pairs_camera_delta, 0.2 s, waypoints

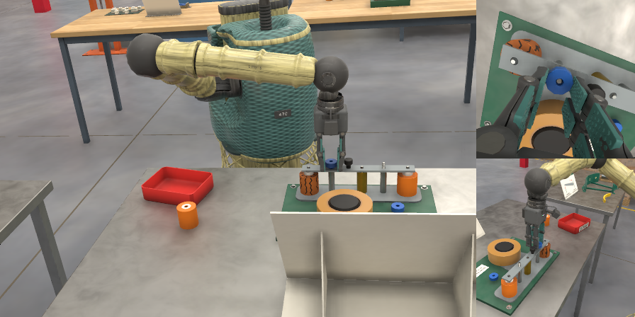R 238 7 1400, 9 90 44, 99 -2 -16, 30. Camera 754, -10 -89 -44

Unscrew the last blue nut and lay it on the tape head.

position x=-2 y=-1 z=+2 rotation rx=+1.6 ry=+12.3 rz=+6.0 grip=+10
